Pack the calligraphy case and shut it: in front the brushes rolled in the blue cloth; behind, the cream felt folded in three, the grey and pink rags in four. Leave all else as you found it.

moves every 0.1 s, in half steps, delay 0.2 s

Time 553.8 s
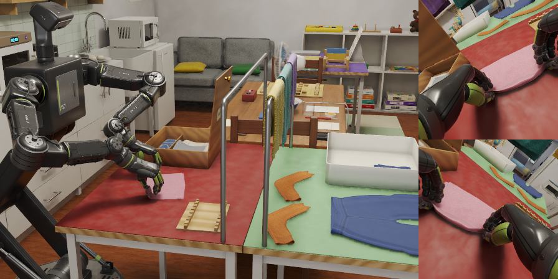C517 R450678678511597520598486512016t515532624i521563626m504562625r488562621l472563609e370621610 L443680716517597484402515488016t515468624i521438625m504438625r488438621l472437609e444606781

R484492499i500501500 L484492501
R482488499t500497500i500503500m500503500r500503500l500503500 L482490499t500503500i500497500m500497500r500497500l500497500e498512500
R480482499 L482482499500500502500i500498500e498506500
R482472501t500495500i500505500m500505500r500505500l500505500 L482472501t500505500i500496500m500495500r500496500l500495500
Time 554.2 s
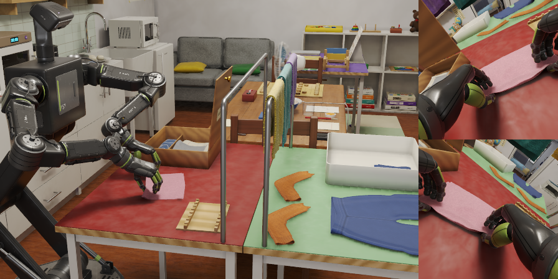C517 R447677678511597520598486512019t515530624i521564626m504564625r488565621l472567609e367620608 L441679716517597484402515488019t515470624i521436625m504436625r488435622l472433609e444607780

R488456500 L486456502
R493442503t500495500i500505500m500505500r500505500l500505500 L491444503t500506500i500494500m500495500r500494500l500494500
R502434502t500496500m500504500l500504500 L504434503r500496500e507456509
R512434504t500495500i500504500m500505500r500504500l500505500 L512434504t500505500i500495500m500496500r500495500l500496500
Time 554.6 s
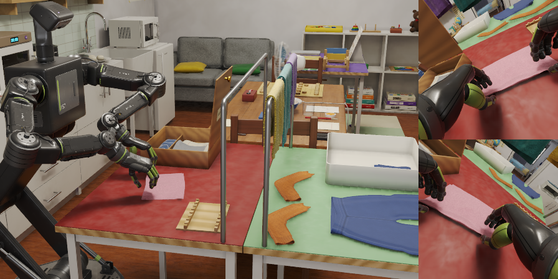C517 R444668678512597520598486512030t515524624i521570626m504570625r488570621l472572609e366615607 L438670716516597484402514488030t515476624i521431625m504430625r488430622l473428609e445604781

R517444505i500503500 L516444503
R515458507 L515460505l500498500
R510476504 L510478504
hold
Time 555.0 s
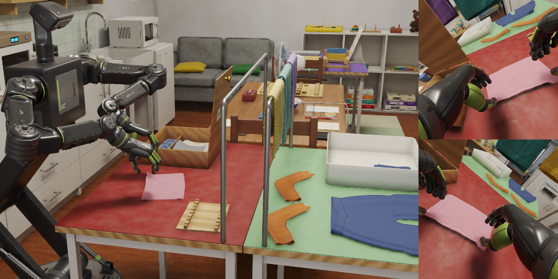C517 R447658678511597520598486512039t515520624i521574626m504574625r488574621l472577609e369611606 L441659716516597484402514488039t515480624i521426625m504426625r488425622l473424609e446596784

hold
hold
hold
hold
hold
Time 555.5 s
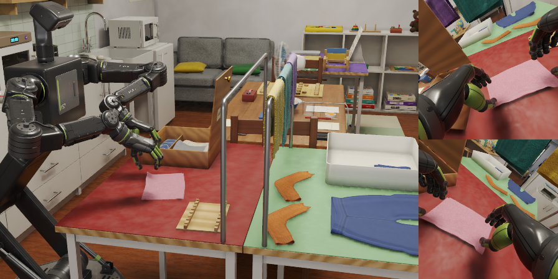C517 R448656678511597520598486512040t515520624i521574626m504575625r488574621l472577609e369611606 L441658716516597484402514488040t515480624i521426625m504426625r488425622l473423609e446596784

hold
R500498502500502500500t500499500i500501500m500501500r500501500l500501500 L506498501500506500500t500501500i500499500m500498500r500499500l500499500
R502498502498506502500t500497500i500503500m500502500r500503500l500502500 L514498500500512500500t500503500i500497500m500497500r500498500l500498500
R504498503498510502500 L522496500500516500500r500498500l500498500
R506496503500512500500t500496500i500503500m500503500r500503500l500503500 L527496498500520500500t500503500i500497500m500497500r500497500l500497500
R506496503500514500500 L533496495500524500500t500502500e498478536
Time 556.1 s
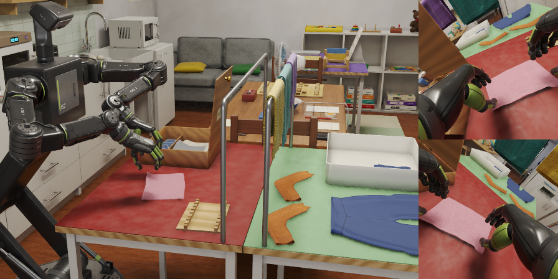C517 R449656678511598519599487508044t515518624i521577626m504576625r488577621l472579609e370611607 L444658716514597483401514495044t515483624i521423625m504424625r488423622l473421609e446594788

R508496503500516500500t500497500i500503500m500503500r500503500l500503500 L535494494500526502500t500503500i500498500m500497500r500497500l500497500
R510496504498516502500 L538494492500528502500
R510498504498514502500t500497500i500503500m500503500r500503500l500503500 L539498494500528502500t500503500i500497500m500497500r500497500l500497500
R511498506500516500500 L542498493502530500500
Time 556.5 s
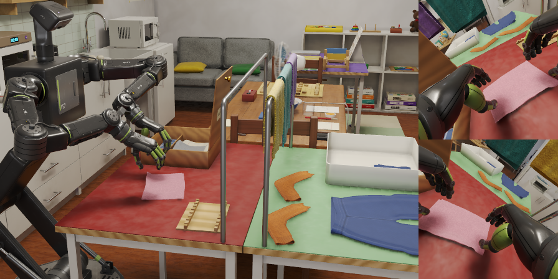C517 R450656678513598517599488496050t515514624i521579626m504580625r488580621l472582609e374612609 L452657714510598480402513515050t515485624i521421625m504420625r487420622l473418609e445590797

R509498506500520502500r500502500 L540498490502532500500t500502500r500498500
R511498506500520502500 L540496488500534502500e494482525
R513498508500520502500 L543496487500536502500
R513498510500520502500 L543496485502536502500
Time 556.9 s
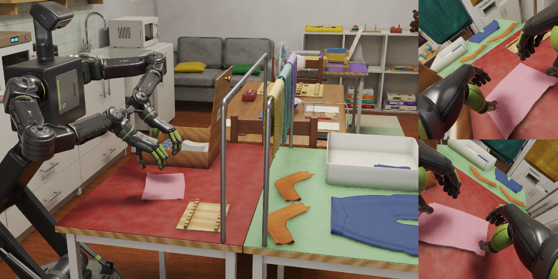C517 R454656679514598515598489481054t514512624i521581626m504582625r488582621l472584609e378614612 L462657711503598479409511541054t515488624i521419625m504418625r487418622l473416609e444587803

R515496510500520500500 L541498484502536502500
R515498508500522500500 L539498482500536502500
R515498510500522502500 L537498482500536500500e500468476
R516498511500520502500e535500524 L533498483502536500500e500462464
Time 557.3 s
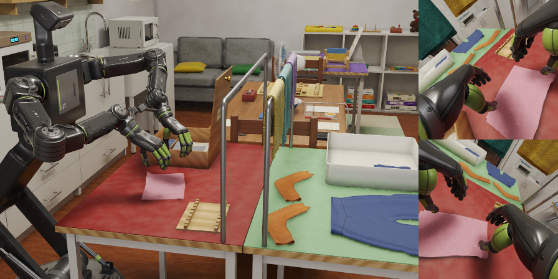C517 R457656681515598513593490466054t514512624i521581626m504582625r488582621l472584609e385617616 L471657707495598480424509564054t515488624i521419625m504418625r487418622l473416609e443584803

R515498508500518500500 L529496484502532502500e502476464
R515498508500518500500 L529494484500530500500e506508477
R515498508500518500500 L529496484500528500500
R517498509500518502500 L525498486500528502500
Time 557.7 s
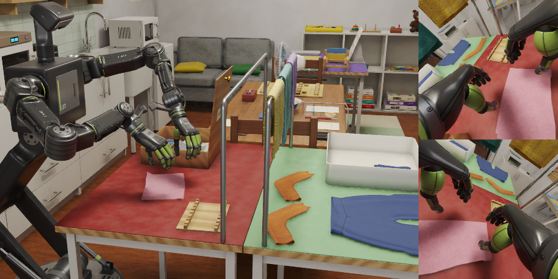C517 R461656683516598512588491453054t514512624i521581626m504582625r488582621l472584609e391617622 L479657703491598483441509580054t515488624i521419625m504418625r487418622l473416609e444579796

R517498509502516502500 L522500487500528502500
R517500509502516500500 L522502487502526500500
R517502509500518500500 L521502485502526500500
R513502506500518500500 L516500486500524502500
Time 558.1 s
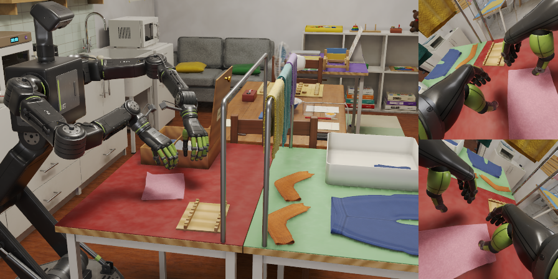C517 R464656684516598511582493443054t514512624i521581626m504582625r488582621l472584609e397618627 L484657701487598485455508589054t515488624i521419625m504418625r487418622l473416609e445592794

R511500506502514500500 L514502490500522502500
R509500506502510500500e516492515 L509502493500516500500
R506500503500508500500e515484508 L505500495500512500500
R502498502e509488506
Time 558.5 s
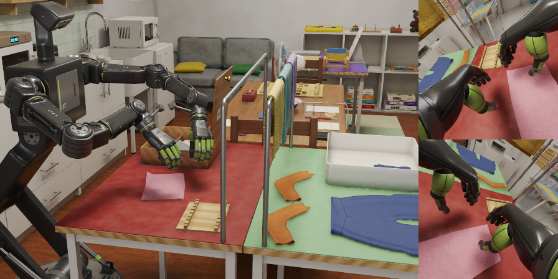C517 R468657685517598510575494434054t514512624i521581626m504582625r488582621l472584609e400618631 L487658698484598488470507595054t515488624i521419625m504418625r487418622l473416609e445599787

R500498502e504496503
L498498502500500498500
L498498502
hold
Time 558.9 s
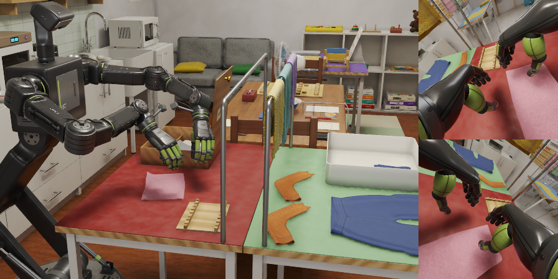C517 R468657686517598509574494433054t514512624i521581626m504582625r488582621l472584609e402616632 L488658698484598488473507596054t515488624i521419625m504418625r487418622l473416609e445600785

hold
R498498500
R498498498
hold
hold
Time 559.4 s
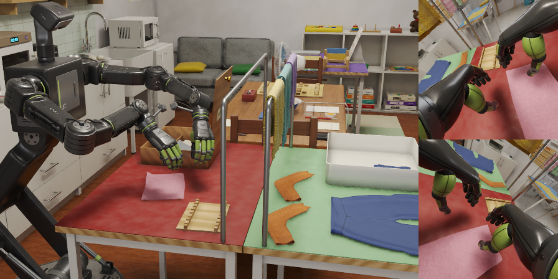C517 R468657685517598509574493433054t514512624i521581626m504582625r488582621l472584609e401616632 L488658698484598488473507596054t515488624i521419625m504418625r487418622l473416609e445600785

hold
B499503497
B498511488
B496523475
B494535463
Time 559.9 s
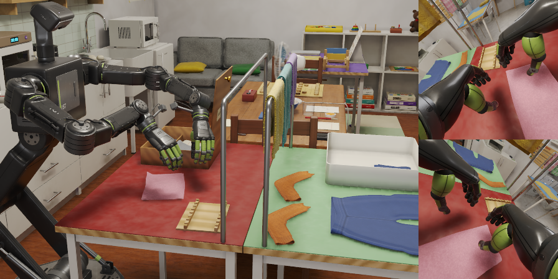C517 R468657685517598509574494433054t515512624i521581626m504582625r488582621l472584609e400616633 L488658697484598489473507596054t515488624i521419625m504418625r487418622l473416609e446600786

B492545452
B492552444
B492558438
R500500498500502500500 B491561435
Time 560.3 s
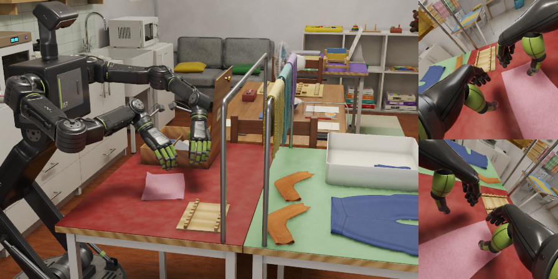C517 R462657687518598507565493424054t515512624i521581626m504582625r488582621l472584609e387616645 L483658697483598490485507599054t515488624i521419625m504418625r487418622l473416609e454600790

B491561435
B492558438
B492554442
B493546450
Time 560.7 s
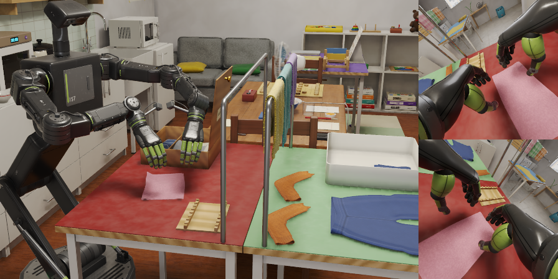C517 R453657692519598503546493412054t514512624i521581626m504582625r488582621l472584609e372616665 L476658697481598494507507600054t515488624i521419625m504418625r487418622l473416609e465600793

B494536461
B495526472
B497514485
hold
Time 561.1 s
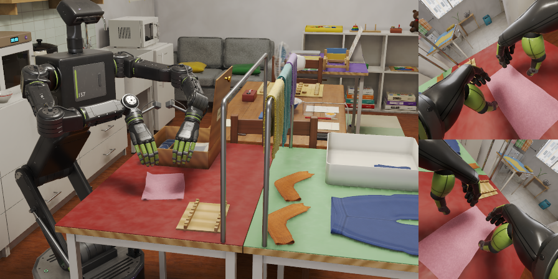C517 R449657696519598500536493407054t514512624i521581626m504582625r488582621l472584609e364616678 L472658698480598497518507598054t515488624i521419625m504418625r487418622l473416609e473600795

hold
hold
hold
hold
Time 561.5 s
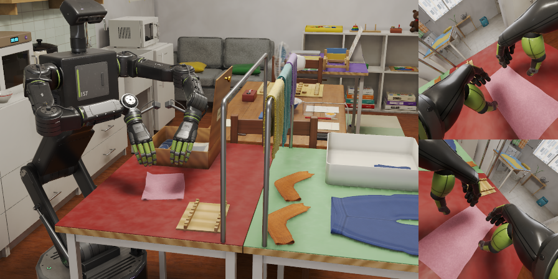C517 R448657695519598500534494406054t514512624i521581626m504582625r488582621l472584609e364616679 L471658697480598497520507598054t515488624i521419625m504418625r487418622l473416609e474600795

hold
hold
hold
R498506500 L498506502
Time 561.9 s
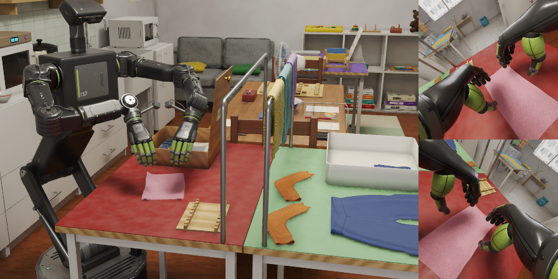C517 R448657696519598500534493406054t514512624i521581626m504582625r488582621l472584609e364616679 L471658698480598497520507598054t515488624i521419625m504418625r487418622l473416609e474600795

R498516502e498496498 L498516502
R500528502e502492498 L498528502
R500534500 L498536502
R500540502 L500542502
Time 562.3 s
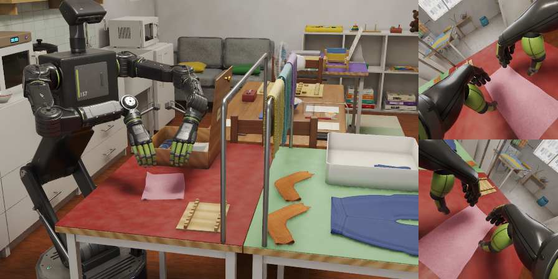C517 R448660696519598500534493406054t514512624i521581626m504582625r488582621l472584609e364616679 L471661698480598497520507598054t515488624i521419625m504418625r487418622l473416609e473602795

R498542502 L500544502
R498544502 L498544502
R498542500 L498542502
R500538500500498498500 L498538502500498500500
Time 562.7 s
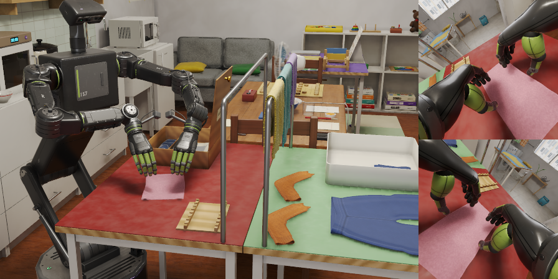C517 R448671696519598500534493406054t514512624i521581626m504582625r488582621l472584609e364620680 L471672698480598497520507598054t515488624i521419625m504418625r487418622l473416609e472608793

R500532502 L498532500
R500522502 L498522500
R500512502 L498512502
R498506502 L499506504
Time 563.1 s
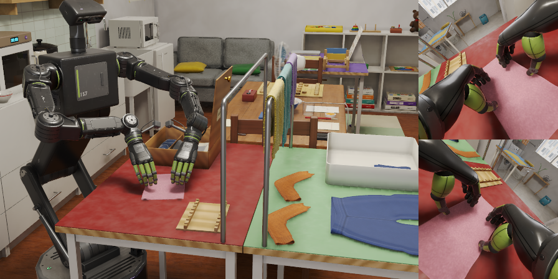C517 R448678696520598501535493406054t514512624i521581626m504582625r488582621l472584609e363623681 L471679697480598497519507598054t515488624i521419625m504418625r487418622l473416609e469613792

hold
hold
R500496502
hold
